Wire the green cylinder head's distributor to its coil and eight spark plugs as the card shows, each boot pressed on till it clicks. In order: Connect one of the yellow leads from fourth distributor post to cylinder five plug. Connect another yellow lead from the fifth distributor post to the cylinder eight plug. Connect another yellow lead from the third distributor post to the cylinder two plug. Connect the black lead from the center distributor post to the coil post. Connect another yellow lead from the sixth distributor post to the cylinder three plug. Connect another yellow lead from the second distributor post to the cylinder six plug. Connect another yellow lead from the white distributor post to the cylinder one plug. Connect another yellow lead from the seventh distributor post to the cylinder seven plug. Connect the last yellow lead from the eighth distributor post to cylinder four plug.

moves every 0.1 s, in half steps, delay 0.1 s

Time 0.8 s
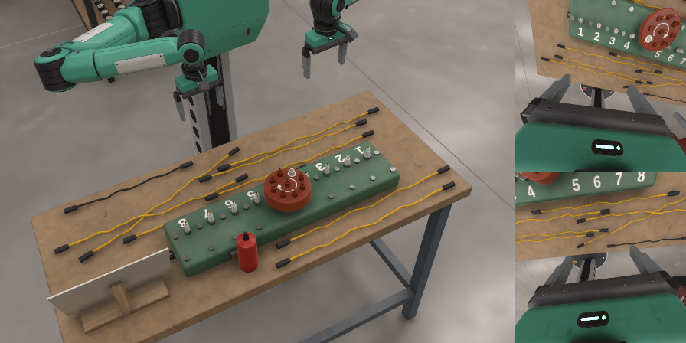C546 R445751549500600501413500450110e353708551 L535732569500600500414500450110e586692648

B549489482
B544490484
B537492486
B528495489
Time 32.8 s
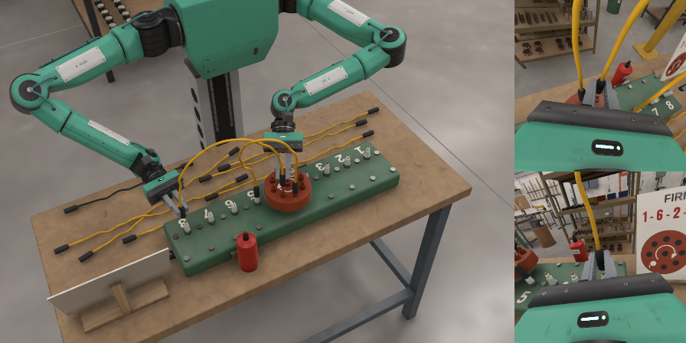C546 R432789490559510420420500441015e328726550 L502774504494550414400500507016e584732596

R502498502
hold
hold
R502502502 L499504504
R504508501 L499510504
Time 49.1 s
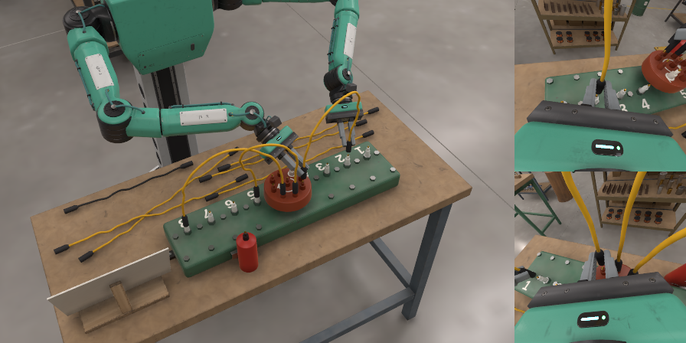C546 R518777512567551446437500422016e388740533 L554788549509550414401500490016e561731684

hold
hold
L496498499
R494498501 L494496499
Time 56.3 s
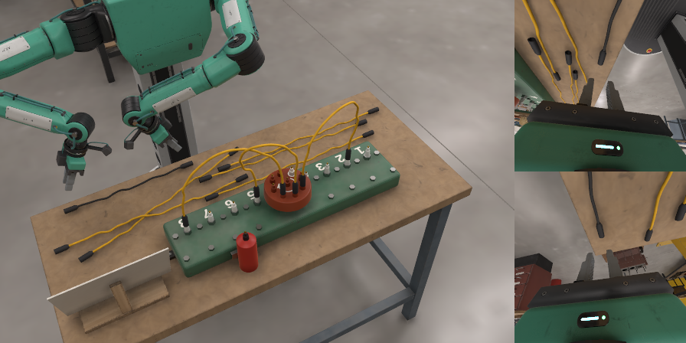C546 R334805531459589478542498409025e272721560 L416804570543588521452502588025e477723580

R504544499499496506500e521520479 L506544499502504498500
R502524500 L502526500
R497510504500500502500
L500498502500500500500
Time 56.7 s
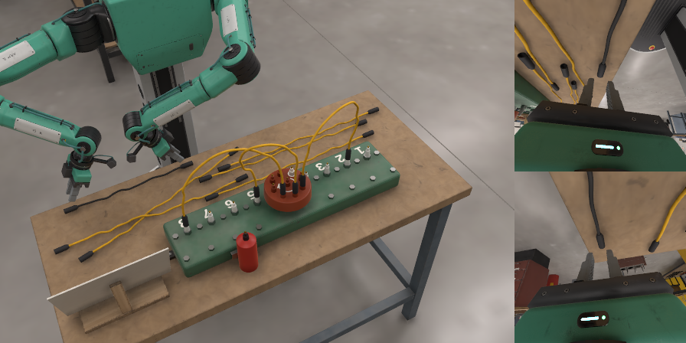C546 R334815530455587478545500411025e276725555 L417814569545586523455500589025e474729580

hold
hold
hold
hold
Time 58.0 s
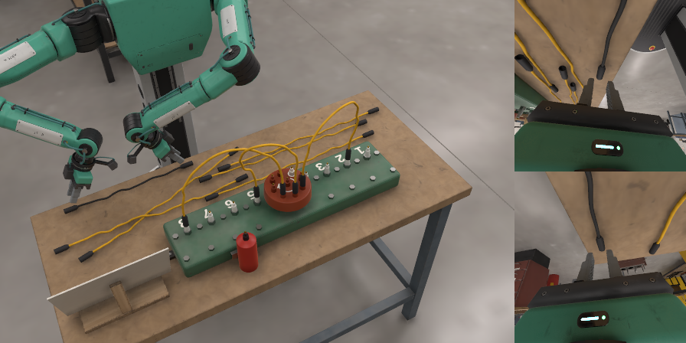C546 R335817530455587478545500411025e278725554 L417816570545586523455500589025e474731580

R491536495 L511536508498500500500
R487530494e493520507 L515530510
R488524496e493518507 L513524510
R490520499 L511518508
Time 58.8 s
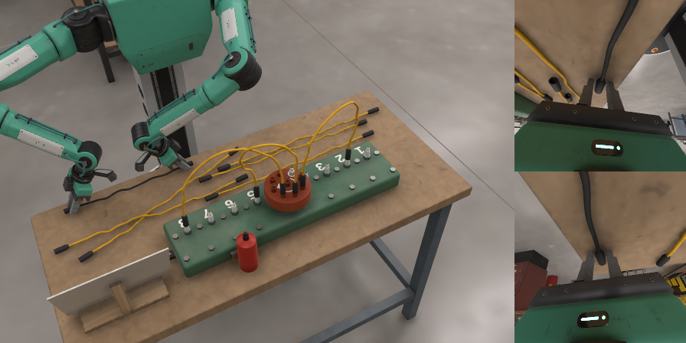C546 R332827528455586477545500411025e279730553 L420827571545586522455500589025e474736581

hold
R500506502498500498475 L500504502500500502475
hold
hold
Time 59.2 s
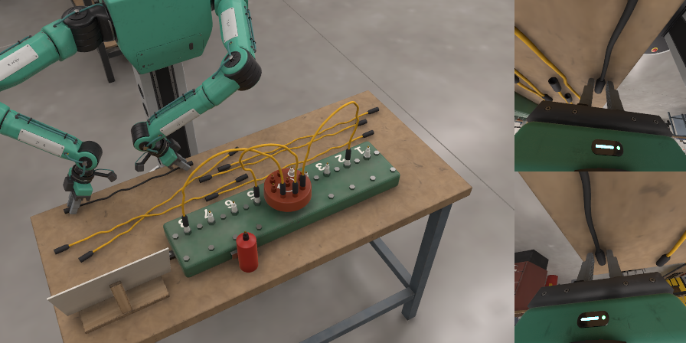C546 R331827529455586478545501411016e279730553 L420827572545586523455500589016e474736581

hold
R503502496 L502498498
R502492498499500496500 L500490498496498501500
R506474499497504492500 L500472500494496503500
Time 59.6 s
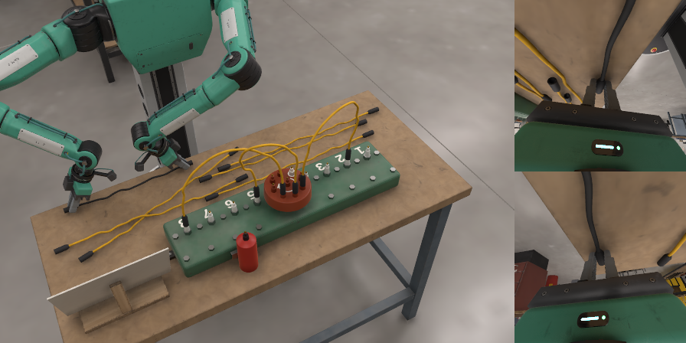C546 R332827529455586478545500411016e279730553 L420827572545587523455500589016e474736581

R509450505498506488500 L500450502491494507500
R523432509496510483500 L512436504487492508500
R545426512495514477500 L532428504482490512500
R567424511494518473500e495492507 L556424504478486515500e596432521
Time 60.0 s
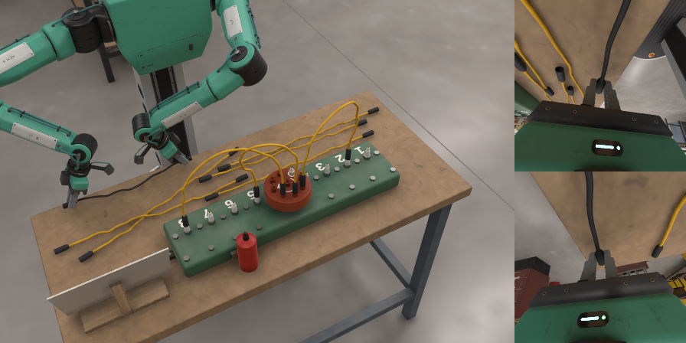C546 R334819528462590478541495409016e274727558 L421818571540590519451504587016e480730581

R583424510494520467500e503484496 L576422505473484518500
R593424511495522465500 L586420504471482520500
R600424510493522463500 L590420504471482520500
R606430507493522461500 L595426501469482520500
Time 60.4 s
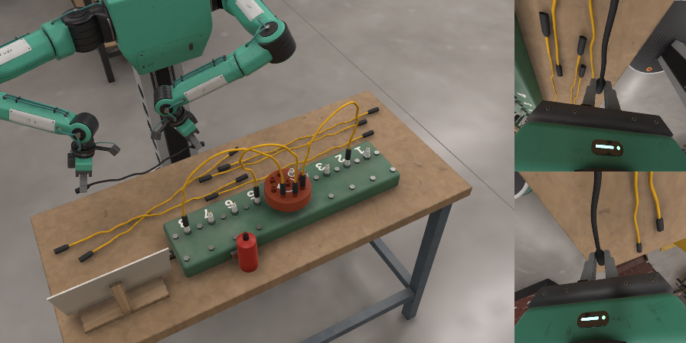C546 R350804530479595478525483405016e274724558 L435802571527596504441513579016e504715589

R611440501493524461500 L598438495469482520500
R618450494494524459500e544490458 L603448488469480522500
R629456490492526456500e555490449 L610454481466480524500
R631458488492526458500e560496446 L612460477464480523500
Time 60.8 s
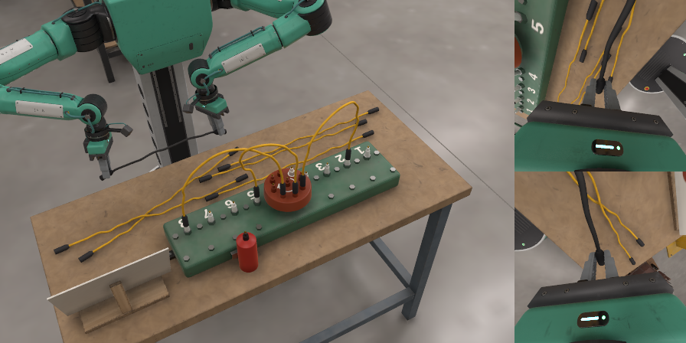C546 R373791530503597475502475403016e280722552 L455788570512598485428519567016e531707609

R631460486492526458500e570500445 L610460475465480521500
R627462483492524458500e570506449 L607462474467480522500
R626466481492524458500e578508450 L603466470469480522500
R622470477491524460500 L600470465469480522500
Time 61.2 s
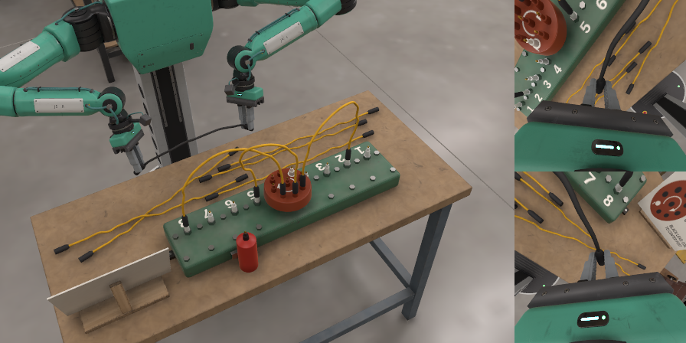C546 R401783526525591466476472407016e294721540 L479779564500592462416521550016e552709638

R619470472491524460500 L594472461467480522500
R605474468492524458500 L581476457465480521500
R588478464490526454500 L559478450462478523500e511530550
R570482461490528454500 L540480445462478523500
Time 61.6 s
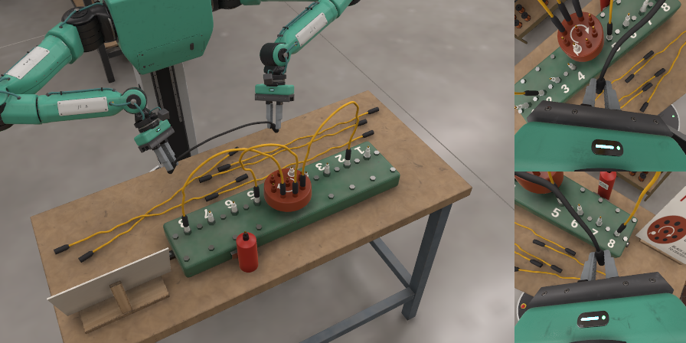C546 R426777521543579456452478415016e310725532 L499774556494580441407517533016e559715660

R558486458490528454500 L526482441462478523500
R553488453491524460500e533544493 L518488444467480522500
R549492452492520469500e535538493 L513494449473484519500
R545496450495514479500e535528493 L506498456482490512500
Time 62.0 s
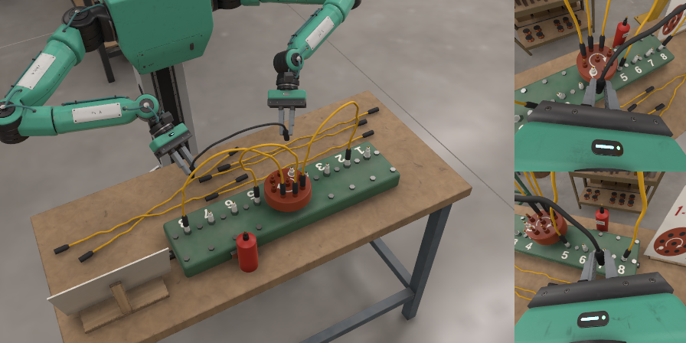C546 R440774512555560442432492427016e318734530 L506770544492562422401507515016e560723664

R543502449498508488500e540518491 L499502462489494505500
R542504447497504494500e544506490 L495502463494496501500
R542506447e542504490 L495504465496498501500
R542504447498502498500 L496504467
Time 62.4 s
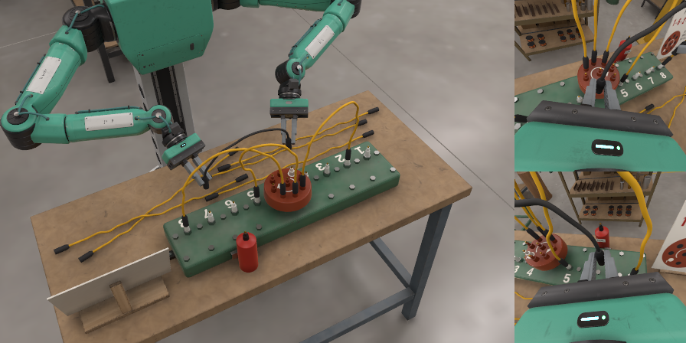C546 R450775501557553437427498432016e326738528 L507771535494554416400502509016e559728659

R543504449501502496500 L494506467498500502500
R543502449 L494504467498498502500
R544504447498500498500 L494504467498498502500
R544504447498502498500e551502495 L494504467498498502500
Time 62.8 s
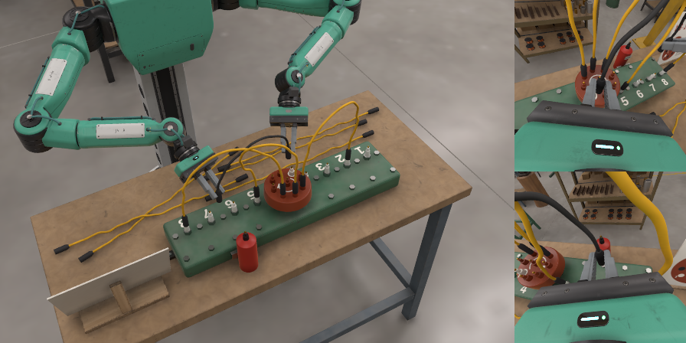C546 R460776490557552436426499433016e335740526 L506772527493553415400501508016e558730652

R543504449499502496500e555500496 L496506467
R543502451 L496506467498498502500
R539504453498502498500 L496506469
R532502462 L495502475496500501500
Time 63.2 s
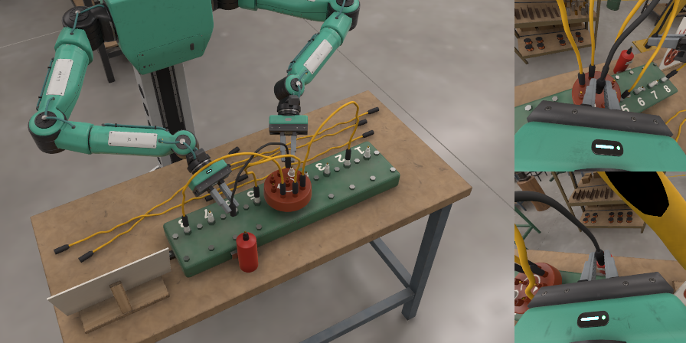C546 R469777479557550435425500433016e345740526 L506774520494551415400500507016e556732646

R524502473500502498500 L497500481
R514498486500500498500 L497498492498500500500
hold
hold
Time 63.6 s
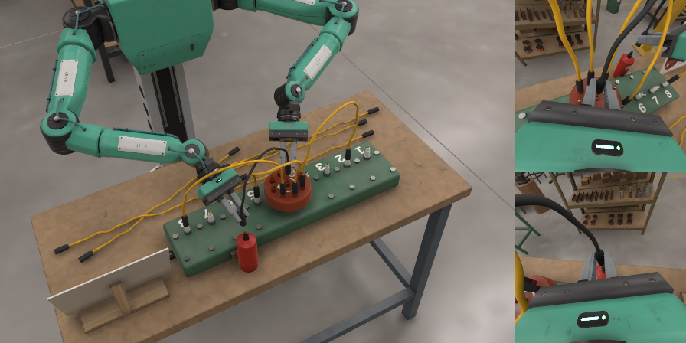C546 R475778472557550435425500434016e352741526 L506775516494550414400499507016e554733643

hold
hold
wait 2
R496500501 L496498499
L494498499
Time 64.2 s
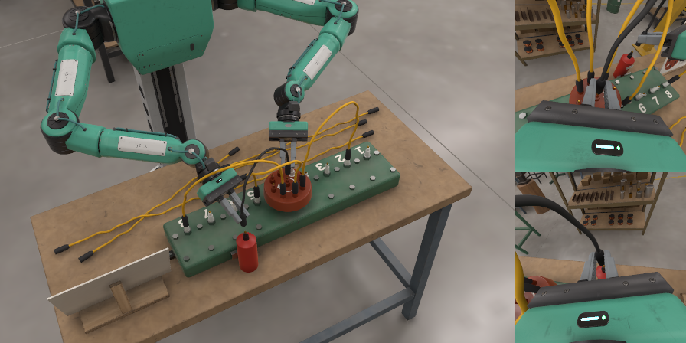C546 R475778472557550435425500434016e352741526 L506775516494550414400500507016e554733643

hold
hold
hold
R500506500 L497504504
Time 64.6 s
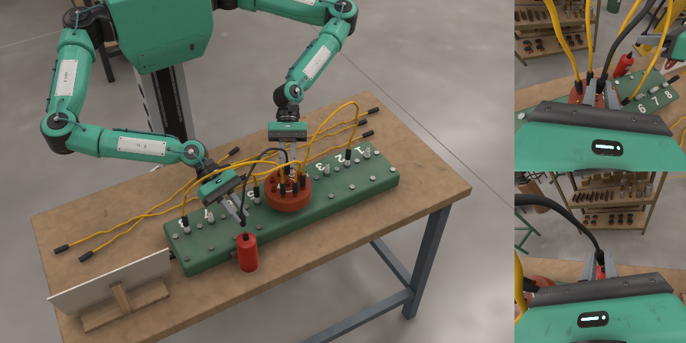C546 R475778472557550435425500434016e352741526 L505775515494550414400500507016e554733643

R500514498 L498510502
R502522498 L498516500e497506494
R502524498 L498518500e497506494
R500526500 L498520502
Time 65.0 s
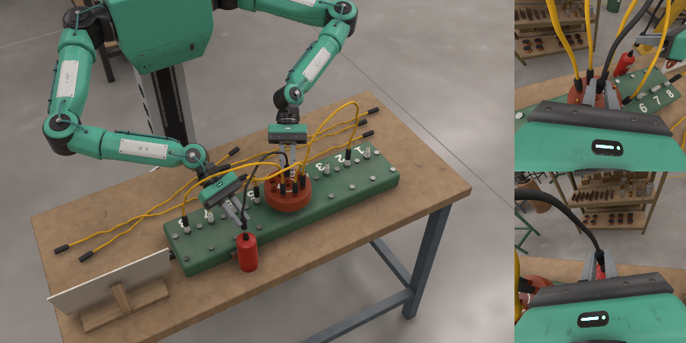C546 R476782471557550435425500434016e353743526 L505777515494550414400499507016e554734642

R498522502e510506501 L497522504
R498524502e508510503 L497522504
R498524502e510512503 L500524502
R498528502e507518505 L498530502
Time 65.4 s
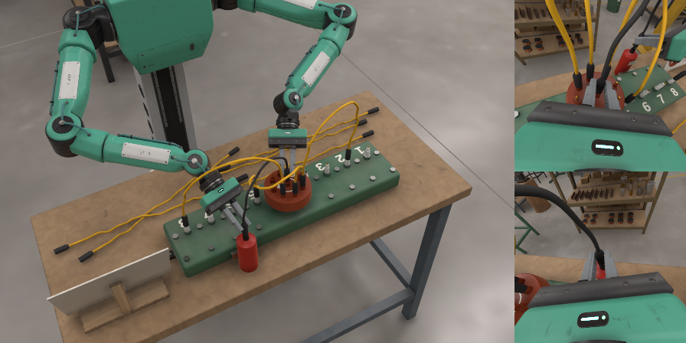C546 R476787471558549435425500434016e353745527 L505781515494549413400500507016e553737642

R498534502502500502500 L498536502
R498534502 L498536502
R498536502 L498540500
R498522502 L498530500
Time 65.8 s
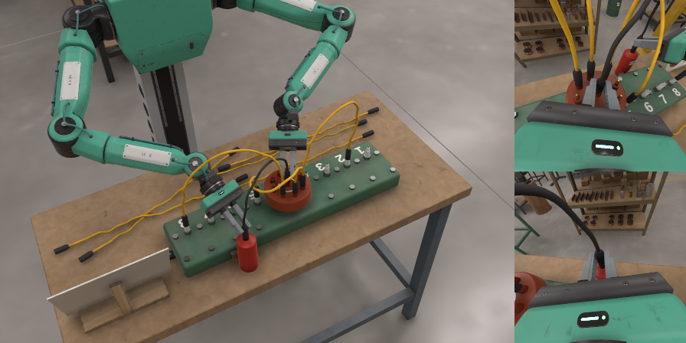C546 R476789471558547434425500434016e354748527 L505784515494547412400500507016e553740643

R498514502 L498516500
R498504502 L498506500
R498496502 L498498502
R498494502 L498496502
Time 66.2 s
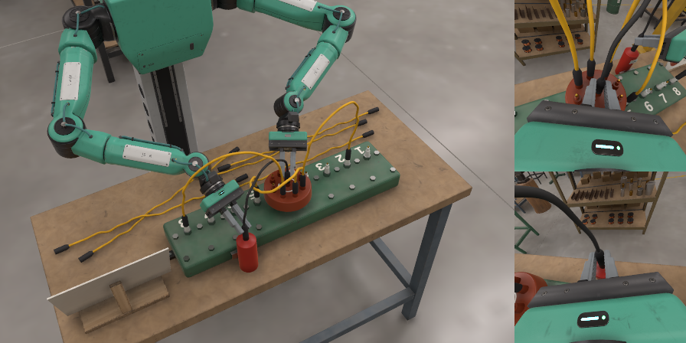C546 R476789471558549435425500434016e354747527 L505784515494549413400500507016e553740642

hold
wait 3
L496494501
hold
hold
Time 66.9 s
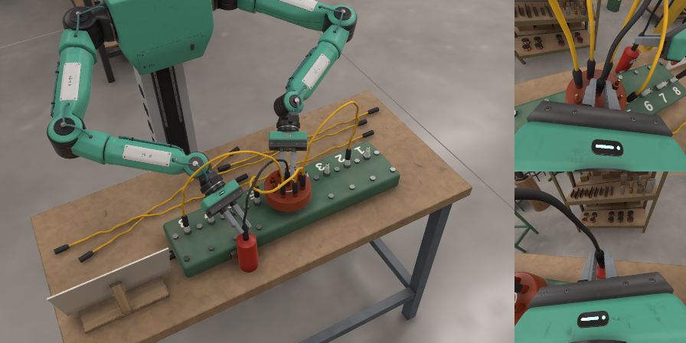C546 R476789471557550435425500434016e354746527 L505784515494550414400500507016e553739642

R497496504 L497496504
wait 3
R498496502500500500510 L498496502500500500510
R498496502500500500509 L498496502500500500509
hold
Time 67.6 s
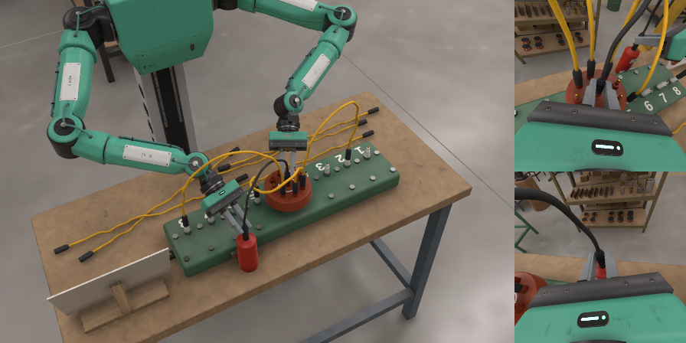C546 R476789471557550435425500434026e354746527 L505784515494550414400500507017e553739642

hold
R495500503 L499500504
R490496511 L498496512
R481492520500498502500 L497490524
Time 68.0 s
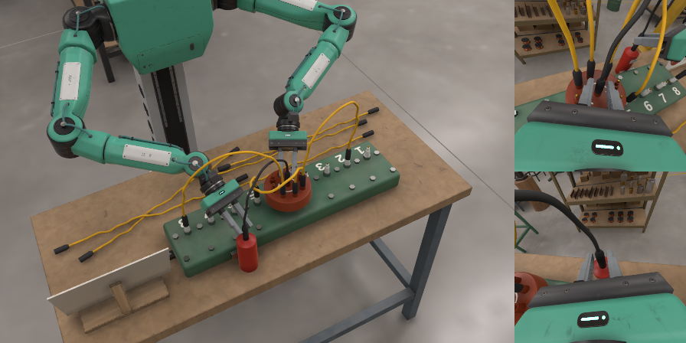C546 R476789471557550435425500434025e354746527 L505784515494550414400500507025e553738642

R469488534501496506500 L497486536502502498500
R459484547502490516500 L500484542505504495500
R452484556504482529500e465444489 L502482543509506493500
R449484562507476537500e465426489 L500480540511508491500
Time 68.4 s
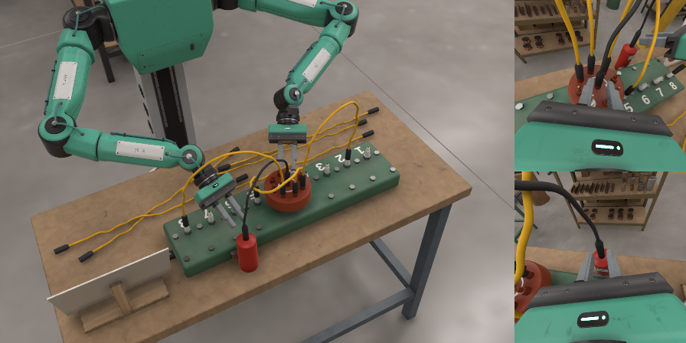C546 R470787478556554437427496431025e347743526 L506781522494552415400501508025e555736647

R444484567508474542500e469422492 L500480540514508490500
R442484567510474544500 L500480540516508490500
R442484567510472546500 L501480538516508490500
R442484569510472546500e494464499 L501480538516510490500e505452511
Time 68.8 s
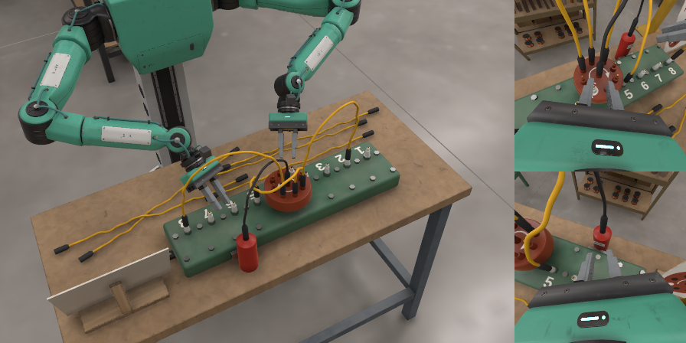C546 R459784491548572450444482419025e340728525 L506778530493560420401507514025e558727651

R440484568510472546500e492444501 L501480538516510490500e501472504
R440484566510472546500e502434502 L504480541516510490500e502458512
R445484565508472544500 L508484544517510490500
R457494563508474542500 L519492549520512487500
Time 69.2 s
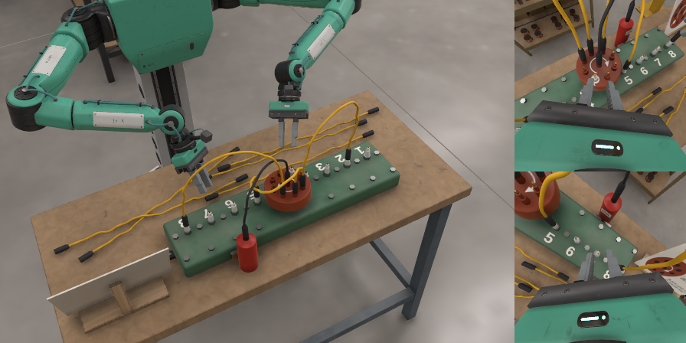C546 R447781504531587463469473409025e337716525 L506774538492569428403512522025e559719655

R474500555509478540500 L538506558527516483500
R493512550507480535500 L559520569533520478500
R506522545506482531500 L575530573538522477500
R512526544506482529500 L580534578540522475500e502484527
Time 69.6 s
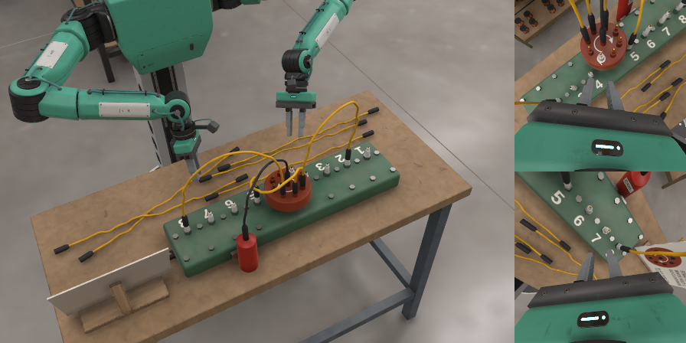C546 R441781515512595472493472404025e343711525 L514775549494581442408518535025e560712662

R514526542506482527500 L582534580540524473500e501484522
R515526540504482527500 L582532580540524473500
R513526540504484527500 L582532578540524473500
R513526540506484527500 L584532578540524473500
